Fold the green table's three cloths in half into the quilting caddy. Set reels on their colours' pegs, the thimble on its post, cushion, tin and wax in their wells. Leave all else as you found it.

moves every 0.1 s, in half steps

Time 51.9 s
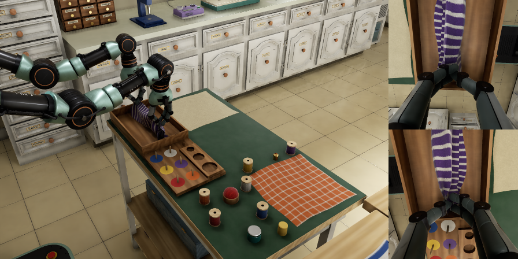C533 R464681541493599512584500553000t500489646i512501647m488502647e409631482 L436679578507599488415500447000t500503644i512502646m488493646e361635552

R482512488 L482516488
R480514488 L482516488
R480514488 L483514490
R480514488 L483514490
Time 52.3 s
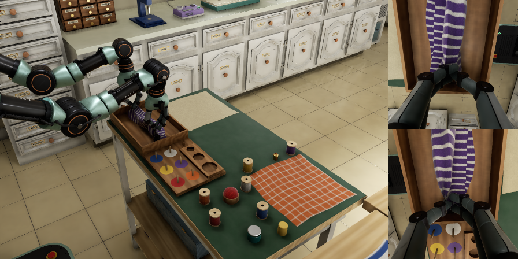C533 R461684538493599512585500553000t500489646i512501647m488502647e405637480 L433683576507599488415500447000t500503644i512502646m488493646e358640550

R482512488 L482516488
R482512488 L485514490
R482514488 L485514490
R483514490 L485514490
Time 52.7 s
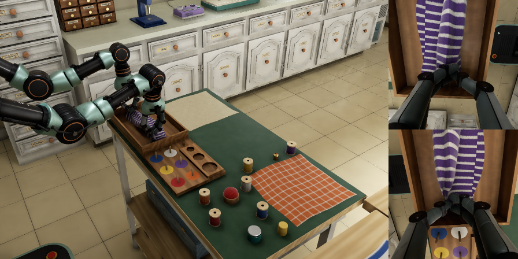C533 R457688536493599512584500554000t500489646i512501647m488502647e401642479 L430687574507599488415500447000t500503644i512502646m488493646e355644547

R483512490 L485514490
R485510490 L485512492
R485510490 L485512492
R487508491 L487510491
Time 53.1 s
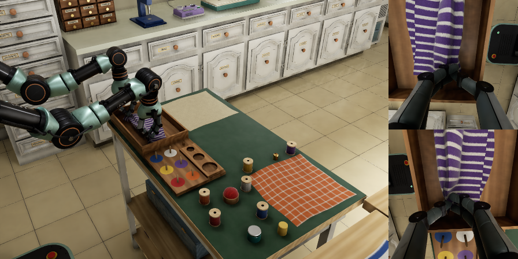C533 R454690534493599512584500554000t500489646i512501647m488502647e398645478 L427690572507599488415500447000t500503644i512502646m488493646e353647545

R487508491 L489510493
R489508493 L491508493
R491506495 L491506493
R494502497
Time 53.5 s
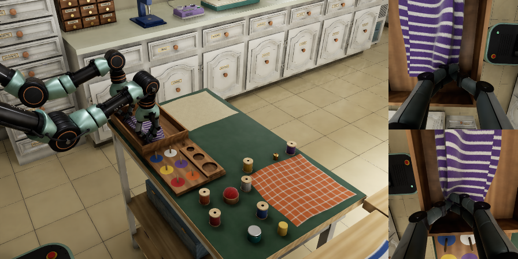C533 R453692533493599512585500553000t500489646i512501647m488502647e396647477 L425692571507599488415500447000t500503644i512502646m488493646e351649543

L496498498
R498498498
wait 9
Ri500481490 Lt500479487
Rt500519489i500490493m500489493 Lt500487492i500508494m500512494
Rt500501496i500508498m500507498 Lt500505498i500491499m500497498
Rt500487499i500520500m500517500 Lt500519501i500482501m500486500
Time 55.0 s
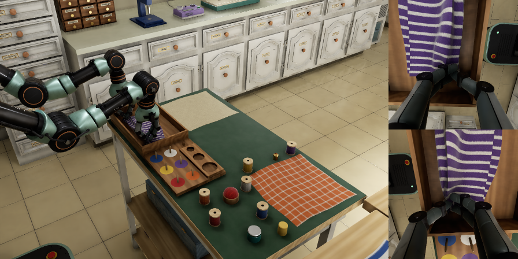C533 R452692533493599512584500554000t500490645i512503646m488504646e395647477 L425692571507599488415500447000t500504644i512499645m488493646e351649543

Rt500483500i500524501m500520500 Lt500521502i500478501m500483501
Rt500484501m500520501 Lt500518502
Rt500493501i500509501m500511501 Lt500508501m500494501
Lt500502500
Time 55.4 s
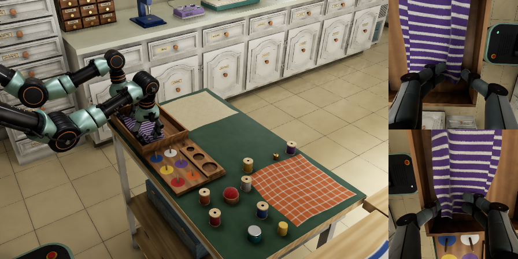C533 R452692533493599512584500554034t500473645i512525647m488525646e395647477 L425692571507599488415500447028t500523645i512479646m488477647e351649543

hold
Lt500501500
hold
hold
Lt500502501
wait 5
R496494496 L500494500
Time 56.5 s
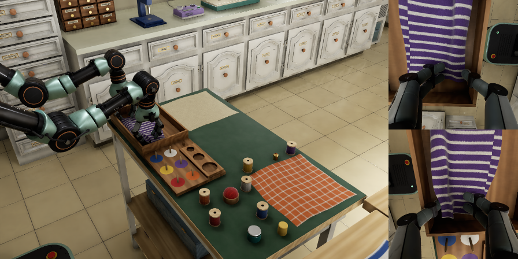C533 R452692533493599512584500554035t500473646i512526647m488526647e395647477 L425692571507599488415500447030t500524646i512477646m488477647e351649543

R495490495502500502500 L502490502
R495488495504500502500 L502486502
R495486495504500502500 L504484504t500499499
R495484495504500504500 L504480504
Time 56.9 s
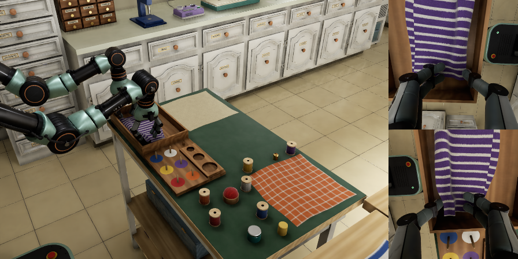C533 R452690532491599514584500554035t500473646i512526647m488526647e395648476 L426689572507599488415500447030t500524646i512477646m488477647e352648544

R497482494 L504480504
R499482494502500502500 L507482505
R500484496504500504500 L507482505
R500484498 L505484505
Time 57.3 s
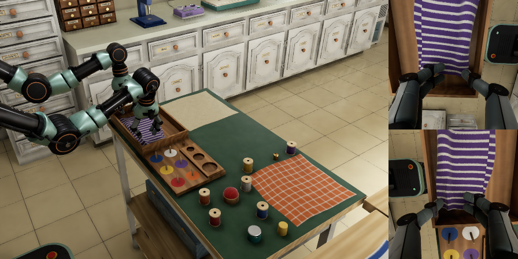C533 R452686531489598517585500553035t500473646i512526647m488526647e396648475 L428685573507599488415500447030t500524645i512477646m488477647e354645545

R500484498504500502500 L505484505502498498500
R498484498504500502500 L504486504
R500488496 L504488502500500500500
R502488498 L504488502
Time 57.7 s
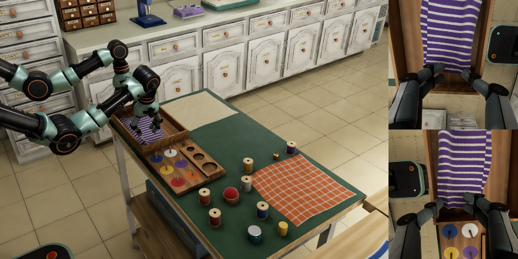C533 R452684531488598519585500553035t500473646i512526647m488526647e397648474 L430683574508599488416500446030t500524645i512477646m488477647e355644547

R504486502 L502488504502500502500
R507482505 L505486505504500502500
R507480505 L506484503504500502500
R509480505498500498500 L506484503504500502500
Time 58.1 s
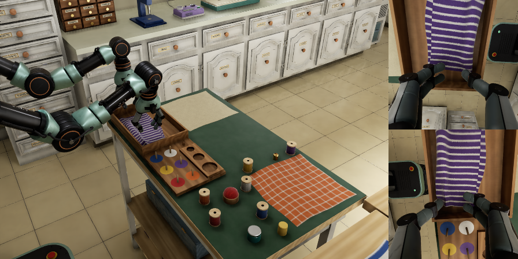C533 R454680532489598519585500553035t500473646i512526647m488526647e399646475 L431680575506599491416501446030t500524645i512477646m488477647e357642547

R511478507496500498500 L507482505504500504500
R511478509494500497500 L509480505504500504500
R511478509493500495500 L509480505504500502500
R511480509493500495500 L507482505504500502500
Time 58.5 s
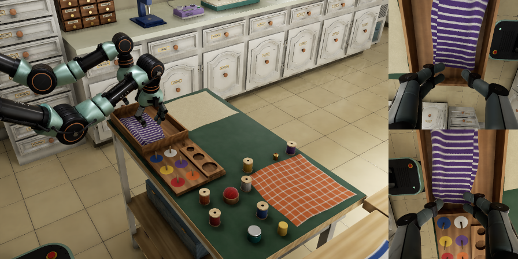C533 R457676534491599514585500553035t500473646i512526647m488526647e402642478 L433677577504600494416501446030t500524645i512477646m488477647e360638548

R511480509491500495500 L507480505506500503500
R511480511491500493500 L509480505506500503500
R513482511491500493500 L509482505504500504500
R513484511489500493500 L507482505504500502500
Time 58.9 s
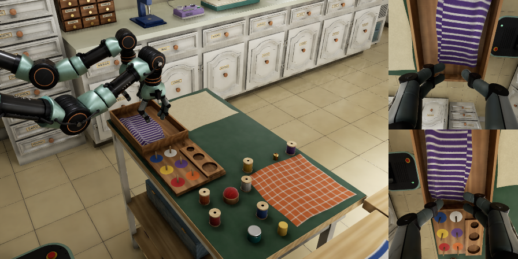C533 R460672537495600507585500553035t500473646i512526647m488526647e404636482 L436673578502600498416500446030t500524645i512477646m488477647e363634549

R511484511489500493500 L505484505504500502500
R509486509491500493500 L504486504
R507488505493500493500 L504488502502500502500
R502492502
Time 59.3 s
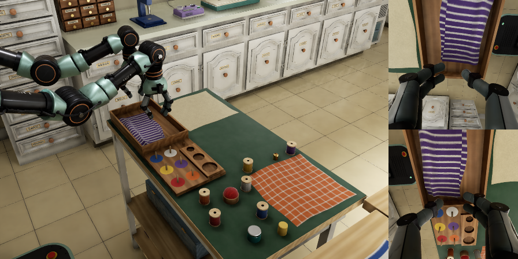C533 R463670539500600500585500553035t500473646i512526647m488526647e405631485 L437671579500600500416500446030t500524645i512477646m488477647e365630550

L498496498
hold
R498498498
hold
B505501500
B514502500
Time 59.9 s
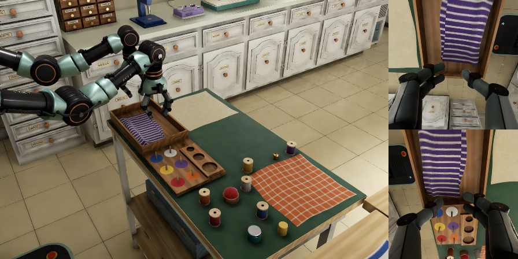C533 R463670539500600501585499553035t500473646i512526647m488526647e406630486 L437670580501600500416501446030t500524645i512477646m488477647e365630550

B524503500
B533503500
B541504500
B547505501
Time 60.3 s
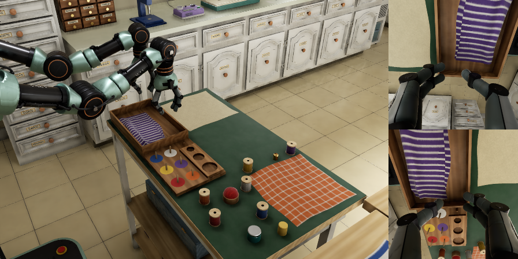C533 R474670548500600501585500553035t500473646i512526647m488526647e417630495 L448671588500600500416500446030t500524645i512477646m488477647e376630559

B551506501
B554506500
B555506500
B554506500
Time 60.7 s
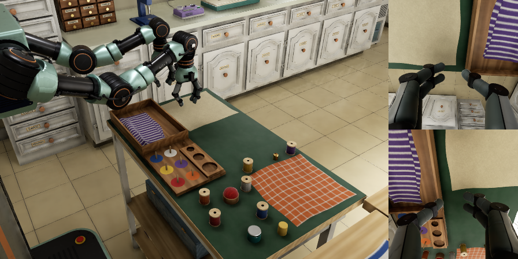C533 R492670563500600501585499553035t500473646i512526647m488526647e435630510 L466670604501600500416501446030t500524645i512477646m488477647e394630574

B551506500
B548506500
B542505501
B534504501
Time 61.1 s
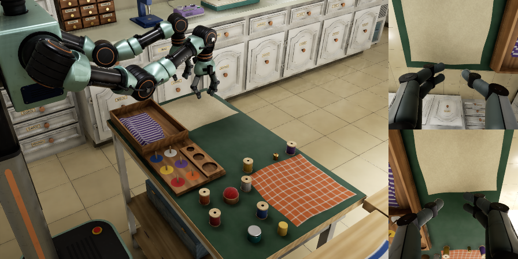C533 R509670576500600500584500554035t500473646i512526647m488526647e451631523 L483671617500600500416500446030t500524645i512477646m488477647e410630587

B526503500
B516501500
hold
hold
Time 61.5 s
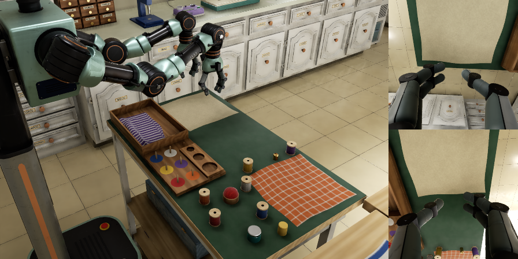C533 R515670582500600500584500554035t500473646i512526647m488526647e457631528 L489671622500600500416500446030t500524645i512477646m488477647e416631592

hold
hold
hold
hold
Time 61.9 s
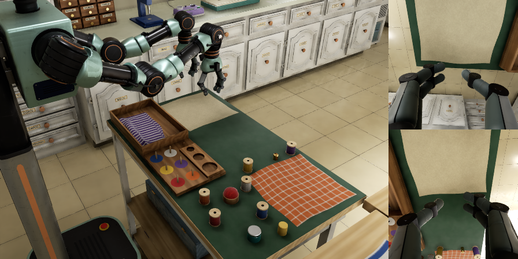C533 R514670581500600500584500554035t500473646i512526647m488526647e457630528 L488670621501600500416500446030t500524645i512477646m488477647e416630592

hold
hold
hold
hold
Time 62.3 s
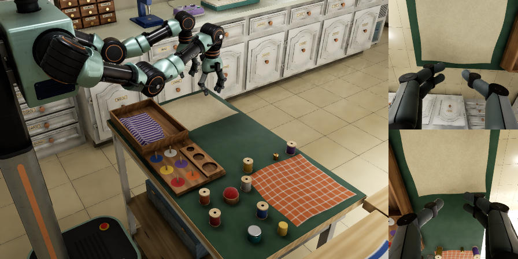C533 R514670581500600501584500554035t500473646i512526647m488526647e457630528 L488670622500600500416501446030t500524645i512477646m488477647e416630592

R498504498t500497500i500503500m500503500 L498504498t500505500i500495500m500496499
R498510498t500488500i500512500m500512500 L498510498t500513500i500487500m500487499
R496514496t500483500i500517500m500517500 L496514498t500519500i500481500m500481500
R495516495 L496516496i500484500
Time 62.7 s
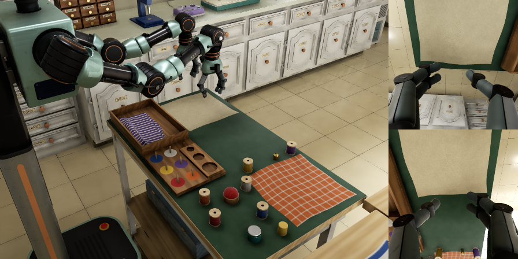C533 R514672581500600500584500554054t500464646i512535647m488535647e457631527 L488673622500600500416500446051t500535645i512467647m488467646e416631591

R495518495 L496518496t500509500
R496518496 L496518496
R496520496 L496520496
R496524496 L496522496
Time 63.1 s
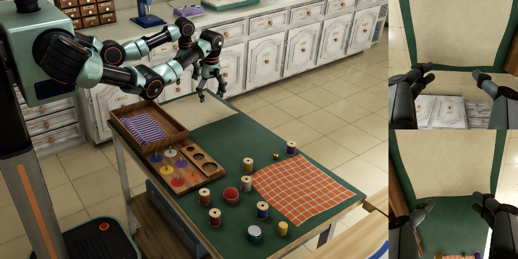C533 R514677580500600500584500554069t500456646i512543647m488543647e456633527 L488677621500600500416500446069t500544645i512457646m488458647e415633591

R495524495 L496522496
R495524495 L495524495
R495524495 L495524495
R493524495 L495524495
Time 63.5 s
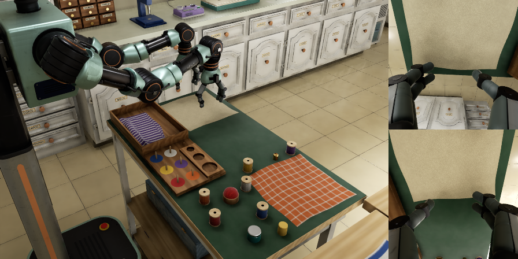C533 R513683580500600501584500554069t500456646i512543647m488543647e455636526 L487683620500600500416500446069t500544645i512457646m488458647e414635590

R493524495 L496524496
R496524496 L494524497
R496524496 L494522497
R496522496 L496522496500502500500
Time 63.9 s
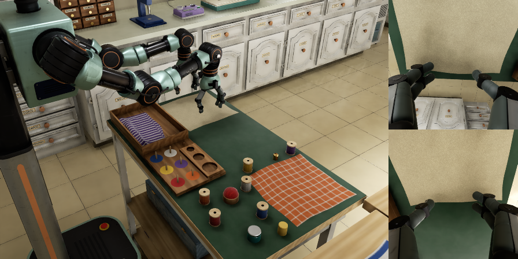C533 R512689579500600500584500554069t500456646i512543647m488543647e454638525 L487689620500600500416500446069t500544645i512457646m488458647e413636590

R496520496 L496520496
R495520495 L496520496
R496518496 L496518496
R496516496 L496516496
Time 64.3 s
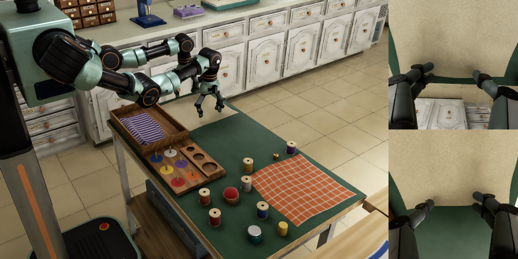C533 R512693578500600500584500554069t500456646i512543647m488543647e453639524 L486693619500600500415500447069t500544645i512457646m488458647e412637589

R496514496 L496514498
R496510496 L498510498
R496506498 L498504498
R498500498
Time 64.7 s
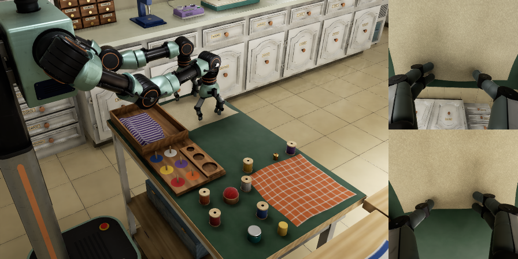C533 R511696578500600500584500554069t500456646i512543647m488543647e452640523 L486696619500600500415500447069t500544645i512457646m488458647e412638589

hold
hold
R498498498 L498500498
R498506498 L498506498
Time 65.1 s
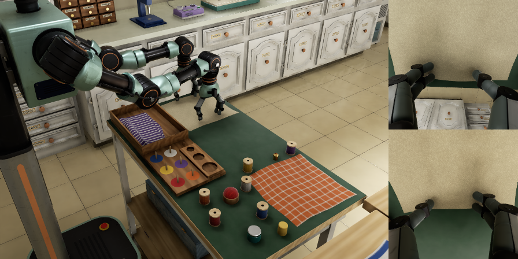C533 R512696578500600501584500554069t500456646i512543647m488543647e453640523 L486696619500600500415500447069t500544645i512457646m488458647e412638589

R498514498 L498512498
R498516498 L498516498
R498516498 L498516498
R498512498 L496512498
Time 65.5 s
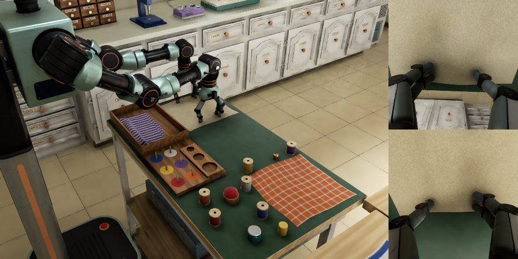C533 R512699578501600501584499554069t500456646i512542647m488542647e453640523 L486699619501600500415501447069t500544645i512457646m488458646e412637590

R498512498 L496512498m500498500
hold
R498510498
Ri500501500 L496510498t500501501
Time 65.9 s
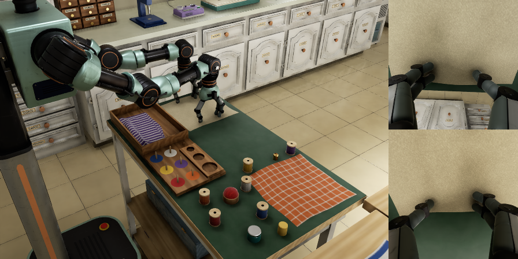C533 R512699578501600501584499554069t500456646i512543647m488543647e453639523 L486699619501600500415501447069t500544645i512457646m488458646e412637590

Lm500498501
Rm500501500
Lm500497501
L496510498
hold
Rt500500499i500501499
hold
Rt500504500i500496500m500496500 Lt500497500i500504500m500503500
Rt500506500i500495500m500495500 Lt500495500i500505500m500505500
Rt500506501i500495501 L496508498i500505500
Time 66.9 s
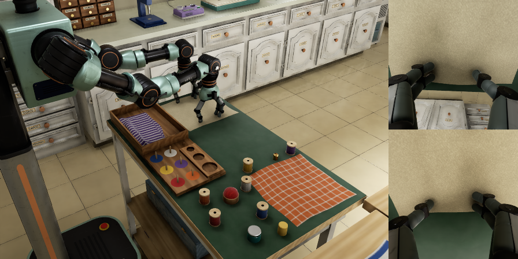C533 R512699578501600501584499554068t500456645i512541646m488542646e453639523 L486699619501600500415501447068t500543646i512459646m488459646e412637590

Rt500501500i500495500 Li500505500m500505500
L496510498t500495500i500505500
Ri500495500m500495500 Lt500499500i500505500
Rt500501500i500495500 Lm500501500
Rm500495500 Lt500499500i500505500
Ri500495500 L494508497t500499500
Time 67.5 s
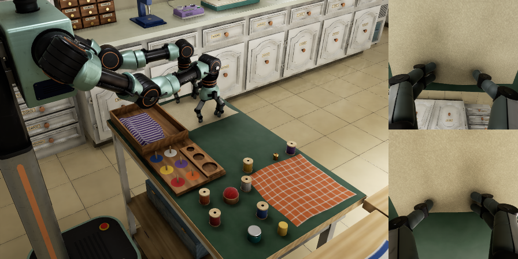C533 R512699578501600501584499554067t500455645i512539646m488540646e453639523 L487699619501600500415501447066t500544646i512462647m488460646e412637590

Rt500501500i500500501 Li500505500
Rm500495500 Lt500491499i500507499m500507499
Rt500505500i500497500m500497500 L494510497t500480497i500514498m500515498
Rt500516499i500488499m500490499 Lt500472494i500521496m500521497
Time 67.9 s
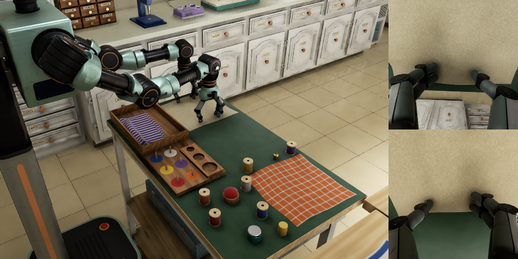C533 R512699578501600501584498554066t500455645i512540647m488537646e453639523 L486699619501600500415501447051t500536645i512467646m488468645e412637590

Rt500525496i500480496m500483497 Lt500473494i500522496m500519497
Rt500528495i500477496m500481497 Lt500479494i500520496m500517497
R498508498498500500500t500526494i500479496m500482497 L496506498t500486496i500516497m500517497
Rt500521494i500484497m500485497 L496506498t500489497i500513497m500515497
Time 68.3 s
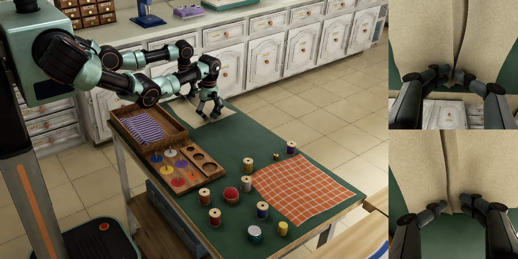C533 R512700578501600500584499554016t500484640i512516643m488520643e453639523 L487700619501600500415501447004t500509638i512489642m488486642e412637590

Rt500514496i500486497m500484496 L496506498t500492499i500511498m500512498
R493506495t500510498i500489498m500485497 L494506497t500493499i500510498m500511498
Rt500508499i500491499m500488498 L491508495t500492498i500510498m500510498
Rt500507499i500492499m500491499 Lt500490497i500512497m500510497
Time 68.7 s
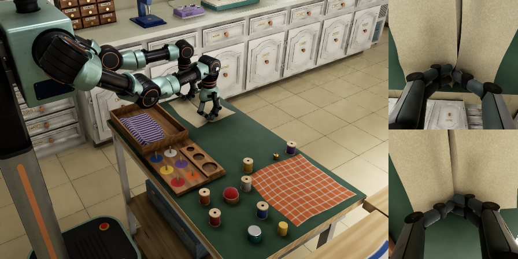C533 R512700578501600500584499554000t500494638i512507642m488505641e453639523 L487700619501600501415501447000t500507639i512491643m488491643e412637590

R498504498t500508498i500490498m500493499 Li500513496m500511496
R498506498t500508497i500489496m500493498 Lt500489496
Rt500509496i500488496m500493498 Li500514495m500512496
Rt500510496m500492498 Lt500488494
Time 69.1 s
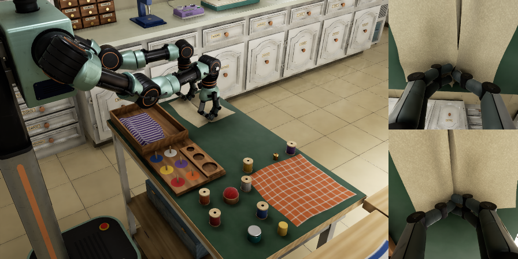C533 R512700578501600500584499554000t500496639i512504643m488502642e453639523 L487700619501600501415502447000t500507641i512491644m488492644e412637590

Ri500489496m500492497 Lt500488494i500515494m500513495
Rt500510496i500489496m500491497
Rt500511495i500489496m500491496 Lt500487494
Rm500490496 Li500515494
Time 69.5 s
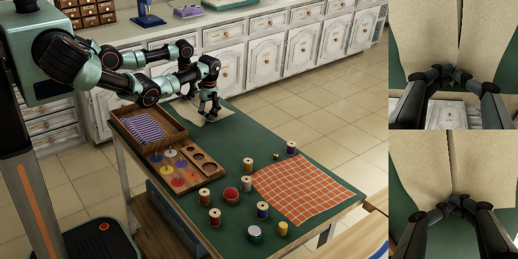C533 R512700578501600500584499554000t500497641i512500643m488501643e453639523 L487699620501600501415502447000t500507641i512492645m488492644e412637590

Rt500512494i500490496
Rm500489496
R496504496i500490495 L491510495m500513494
R496496496t500513493m500489495 L491502495
R496490496i500489495m500488495 L492494497t500487493i500516493
R496482498t500513493 L494486497m500513495
